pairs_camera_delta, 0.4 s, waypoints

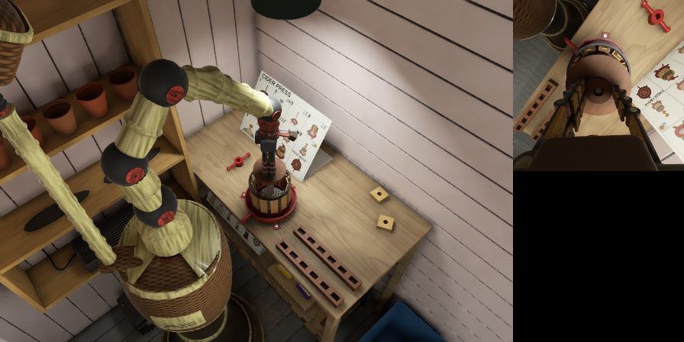R 49 -22 1518, 4 61 79, 11 -79 61, 47. Base. Camera 1442, -5 -61 -79

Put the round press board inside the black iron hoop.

position x=+4 y=+39 z=+52 rotation rx=+0.1 ry=+0.1 rz=+0.0 grip=-9 | base forward=+0 left=+0 turn_left=+0.0
